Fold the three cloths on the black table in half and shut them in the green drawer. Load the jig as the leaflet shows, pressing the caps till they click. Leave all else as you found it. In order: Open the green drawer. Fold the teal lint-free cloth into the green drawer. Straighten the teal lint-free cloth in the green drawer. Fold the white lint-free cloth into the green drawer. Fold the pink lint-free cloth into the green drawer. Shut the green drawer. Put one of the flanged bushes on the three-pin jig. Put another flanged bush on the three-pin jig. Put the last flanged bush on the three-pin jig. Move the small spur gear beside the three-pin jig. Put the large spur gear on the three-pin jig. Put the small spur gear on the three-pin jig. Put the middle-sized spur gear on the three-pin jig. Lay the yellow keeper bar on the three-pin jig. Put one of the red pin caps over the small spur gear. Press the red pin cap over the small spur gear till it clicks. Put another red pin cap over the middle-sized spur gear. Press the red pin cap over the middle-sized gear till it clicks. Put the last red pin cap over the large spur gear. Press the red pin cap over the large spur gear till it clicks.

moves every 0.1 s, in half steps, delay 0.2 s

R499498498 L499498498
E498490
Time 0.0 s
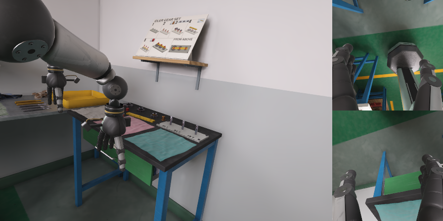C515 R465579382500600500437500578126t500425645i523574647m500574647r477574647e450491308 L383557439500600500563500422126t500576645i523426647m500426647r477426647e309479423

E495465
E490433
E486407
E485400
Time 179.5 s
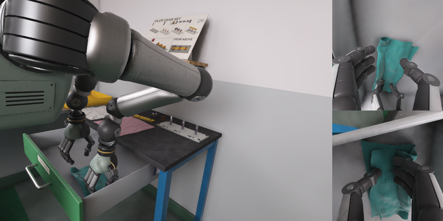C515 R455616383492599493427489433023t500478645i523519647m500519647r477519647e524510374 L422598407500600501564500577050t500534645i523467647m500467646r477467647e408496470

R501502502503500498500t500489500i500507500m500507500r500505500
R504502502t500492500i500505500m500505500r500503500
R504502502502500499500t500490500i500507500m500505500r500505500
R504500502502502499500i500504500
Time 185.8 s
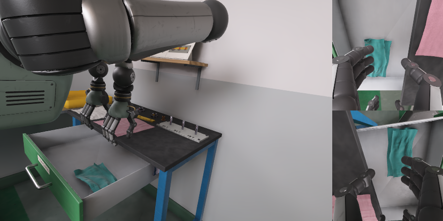C515 R466569403500600500432500426053t500465644i523535646m500535647r477535646e525468370 L434567430500600500569500573055t500537645i523465647m500465646r477465647e385464473

R517460562500506500500 L526470575500506500500
R521474564500506500500 L532482576501506502500
R525486566500506500500 L535488574501506502500
R527490567502506499500 L536490575502506499500
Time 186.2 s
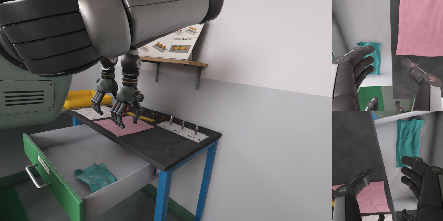C515 R469558415500600500429500430054t500464645i523535646m500535646r477535646e520458370 L438557444500600500573500569055t500537645i523465647m500465646r477465647e376459472

R527492567502506499500 L537492577502504499500e519500498
R530492570502506499500 L540494580500504500500e529498496
R534494572501506502500 L543494581502506499500e538500494
R532496566501506502500 L539494573e539504496
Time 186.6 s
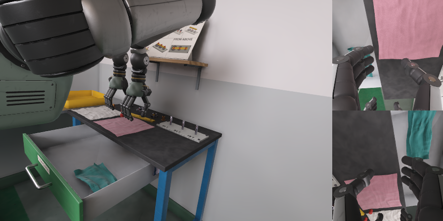C515 R475555432500600499425500433055t500464645i523535646m500535646r477535646e515458375 L447555463500600500576500565055t500537645i523465647m500465646r477465647e378459472

R530496557502506499500 L536496565502504499500e541504495
R523496545 L530496550
R517498530502502499500 L520496533
R508498514 L511496514
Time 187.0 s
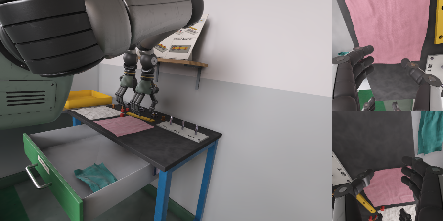C515 R483554447500600499422500437055t500463645i523535646m500536646r477535646e509460381 L456554481500600500578500563055t500537645i523465647m500465646r477465647e386459471

L503498500
L499498496500502500500
hold
hold
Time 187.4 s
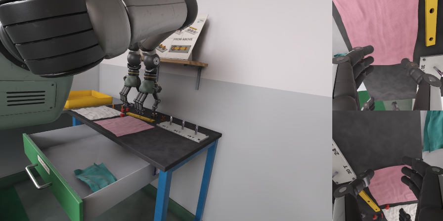C515 R485554452500600500422500438055t500463645i523535646m500536646r477535646e507460383 L458554486500600500578500562055t500537645i523465647m500465646r477465647e389460470

hold
hold
hold
R501498494 L501498494
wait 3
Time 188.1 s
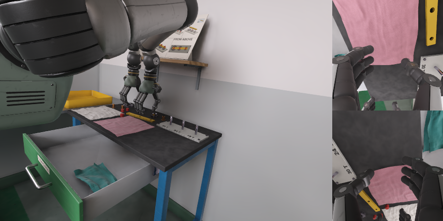C515 R485554452500600500422500438055t500463645i523535646m500536646r477535646e507460383 L458554486500600500579500562055t500537645i523465647m500465646r477465647e389460470

B500503501
B500511505
L497498500 B499522510
B498534515
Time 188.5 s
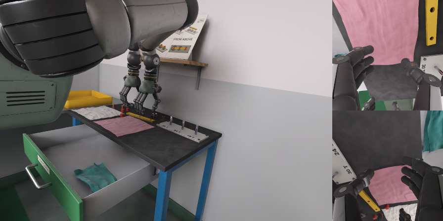C515 R485554451500600500422500438055t500463645i523535646m500536646r477535646e507460383 L458554485500600500579500562055t500537645i523465647m500465646r477465647e388460471

B498544519
B497553523
R496498501 B497558525
B496561526
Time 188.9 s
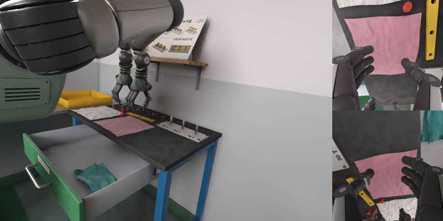C515 R473554460500600500424500435055t500463645i523535646m500536646r477535646e494460396 L445554493500600500577500564055t500537645i523465647m500465646r477465647e372460478

B496561527
B496559527
B497556525
B497550522
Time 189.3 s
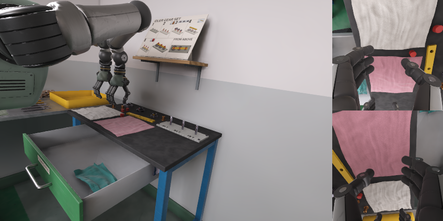C515 R437554483500600500430500428055t500463645i523535646m500536646r477535646e468460418 L407554514500600500571500571055t500537645i523465647m500465646r477465647e340460490

B498541518
B499532515
B499521510
B499509504
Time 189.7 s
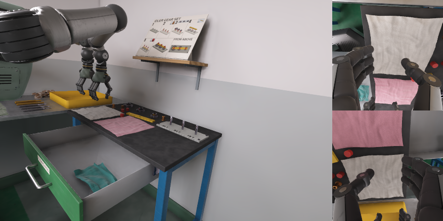C515 R409554499501600500435500424055t500463645i523535646m500536646r477535646e444460435 L376554527501600500566500575055t500537645i523465647m500465646r477465647e312460498

hold
hold
hold
hold
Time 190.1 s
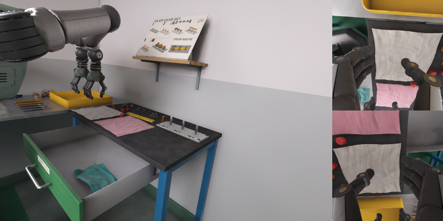C515 R402554502501600500437500423055t500463645i523535646m500536646r477535646e438460439 L369554529500600500564500577055t500537645i523465647m500465646r477465647e305460500

hold
hold
hold
hold
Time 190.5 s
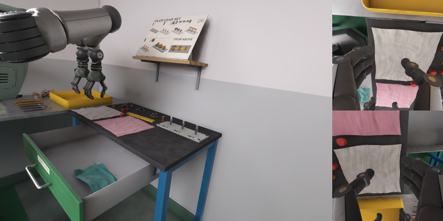C515 R402554502500600500437500423055t500463645i523535646m500536646r477535646e438460439 L369554530500600500564500577055t500537645i523465647m500465646r477465647e304460500

R505504502 L505504502
R508510507 L506510508
R514520516 L511520515
R520526519 L516526521
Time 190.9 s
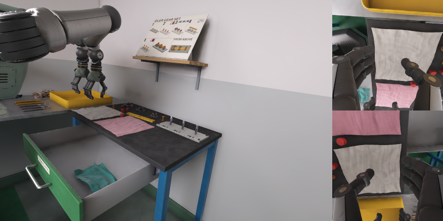C515 R403554502500600500437500423055t500463645i523535646m500536646r477535646e438461439 L370554530500600500564500577055t500537645i523465647m500465646r477465647e305460500

R521532521 L517532523
R523536520 L517536523
R520538519501500502500 L516540521500500500500
R517540518 L515540519
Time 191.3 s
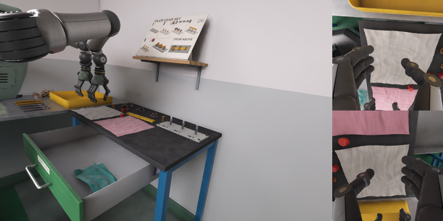C515 R406560507500600500437500423055t500463645i523535646m500536646r477535646e437465442 L372560535500600500564500577055t500537645i523465647m500465646r477465647e310464501

R514542516 L514540516501498502500
R512542512500500500500 L510540513
R510544508 L510542508500500500500
R510544507 L507544506
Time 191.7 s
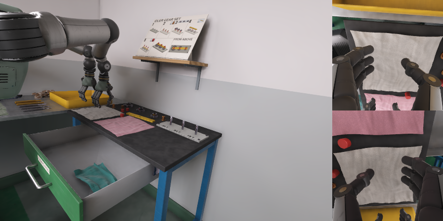C515 R410570511500600500437499423055t500463645i523535646m500536646r477535646e435472444 L376570540499600499564501577055t500537645i523465647m500465646r477465647e317470502

R506542504 L506542504
R503538503 L503538503
R503528501 L503528501
R501518497 L502518499
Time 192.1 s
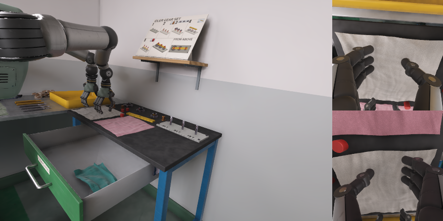C515 R412580514499600499437499423055t500463645i523535646m500536646r477535646e433479446 L377580542499600499564502577055t500537645i523465647m500465646r477465647e321477503

R501508497 L501506497
hold
hold
hold
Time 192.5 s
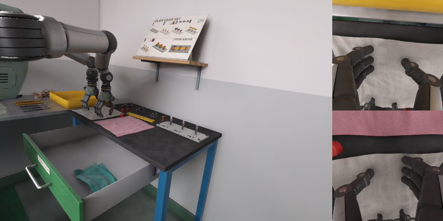C515 R412585514500600499437499423055t500463645i523535646m500536646r477535646e432482447 L378584542499600499564501577055t500537645i523465647m500465646r477465647e323480503

hold
hold
L499498498
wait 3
R501500497
R501504497 L499502498
R500506496 L499506498
R500506496 L501506497
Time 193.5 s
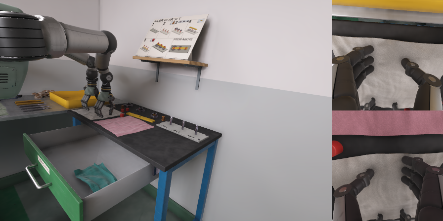C515 R412585514500600500437499423055t500463645i523535646m500536646r477535646e432482447 L378584542499600499564501577055t500537645i523465647m500465646r477465647e323480503

R500506496 L500506496
L500506496
hold
R500506496498500501500t500499500 L501508497
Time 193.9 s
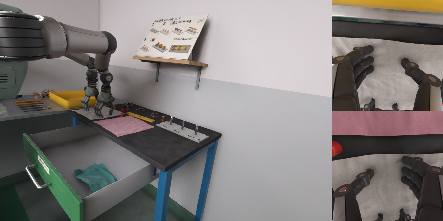C515 R412585514500600500437500423055t500463645i523535646m500535646r477535646e432483447 L378586542499600499564501577055t500537645i523465647m500465646r477465647e323481503

Rt500499501i500500501
L500506496
R501508497
R501508497 Lt500501500
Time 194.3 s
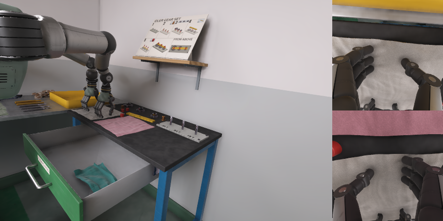C515 R412585514500600500437499423055t500463645i523535646m500535646r477535646e432483447 L378586542499600500564501577054t500537645i523465647m500465646r477465647e323481503

R500506496
hold
Ri500501500
Li500499500
Rt500498500 Lt500501501r500499500
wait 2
Rt500503500i500497500m500497500r500497500 L500504496t500497500i500503500m500503500r500503500
Rt500505500i500495500m500495500r500495500 Lt500495500i500505500m500505500r500505500
R500506496500500500500 L500506496500500500500
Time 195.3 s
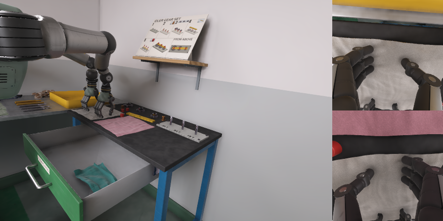C515 R412585514500600500437500423055t500463645i523535646m500535646r477535646e432483447 L378586542499600500564501577054t500537645i523464647m500465646r477464646e323481503

Rt500505500m500495500r500495500 Li500505500m500505500r500505500
Rt500501500m500495500r500495500 Lt500499500i500505500m500505500
Rt500499500i500495500m500495500 Li500505500m500505500r500505500
Rm500495500r500496500 L501504497i500505500m500505500
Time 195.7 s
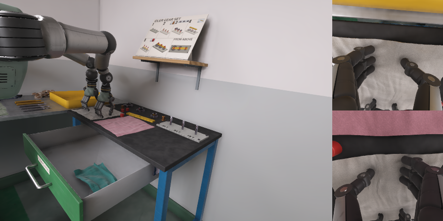C515 R412585514500600500436500423049t500465645i523534647m500532647r477531646e432483447 L378586542500600500564500577049t500535645i523467647m500469646r477466647e322481503

Rm500495500r500496500 Li500505500m500505500r500505500
Ri500495500m500495500r500496500 L501506497i500505500m500505500r500505500
Rm500495500r500496500 Li500506500m500505500r500505500
Ri500495500m500495500r500496500 Lm500505500
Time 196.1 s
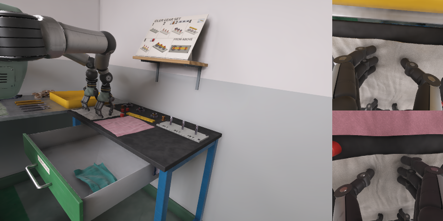C515 R412585514500600500436500423045t500464645i523534647m500526647r477526646e432483447 L377586542499600500564500577044t500536645i523470647m500474646r477468647e323481503

Rm500495500r500496500 Li500506500m500505500r500505500
Ri500495500m500494500r500496500 Lt500499500i500502499m500505500r500506500
Ri500495500r500496501 Lm500505500
Ri500495500m500499499r500496500 Lm500505500r500501499
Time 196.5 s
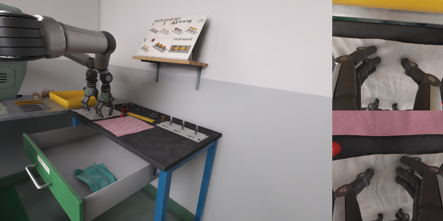C515 R412585514500600499436499423044t500463645i523533647m500524647r477522646e432483447 L377586542499600500563501577039t500536645i523471647m500479646r477469647e323481503

Ri500495500r500495500 Lm500505500
Ri500495500r500494500 Lm500505500
Ri500499500 Lm500505500r500501500
R504506498r500495500 Lm500505500r500500501
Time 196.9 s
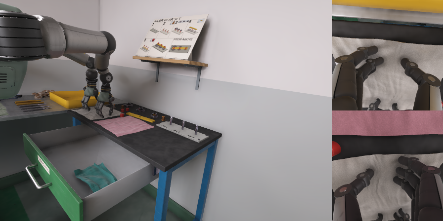C515 R412585514500600499437499423043t500463645i523529647m500524647r477517647e432483447 L377586542500600500564501577033t500536645i523473646m500486647r477468647e323481503

Rr500494499 Lt500497499m500502499r500501500
Rt500503500i500498499r500497499 Lt500492498i500503499m500504498r500503499
Rt500508499i500495499m500497500r500495498 Lt500487497i500506499m500506497r500506499
Rt500513497i500492498m500494498r500492497 L502504499t500486498i500506499m500507498r500507499
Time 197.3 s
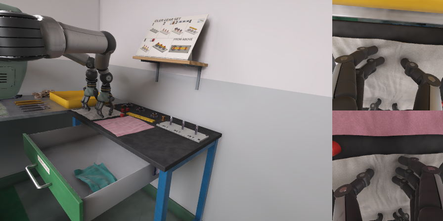C515 R412585514499600499437499423042t500463645i523529647m500523646r477515647e432483447 L377586542499600500564501577031t500535645i523473646m500486647r477469647e323481503

Rt500514497i500493499m500494499r500491497 Lt500489498i500505499r500508499
Rt500513498i500493499m500494499r500493498 L502504499t500492498i500505499m500505499r500510499
Rt500509498i500492499m500495499r500495499 Lt500494499i500505500m500505500r500511499
Rt500507499i500492499m500495499r500495499 Lt500495499i500505500r500511499
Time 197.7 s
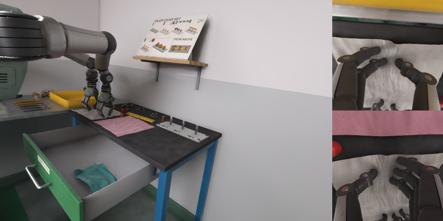C515 R412586514500600500437499423027t500473643i523525646m500518645r477508645e432483447 L377586542499600499564501577012t500523643i523479645m500493645r477469646e323481503

Rt500506499i500491499m500495500r500495500 Lt500496500i500504500m500504500r500511499
Rm500496500r500496500 Lt500496500i500504500m500504499r500511499
Rt500495503i500503501m500504502r500504502 Lt500496500i500504500m500504499r500511499
Rt500497503m500501502r500502502 Lm500504500r500512499
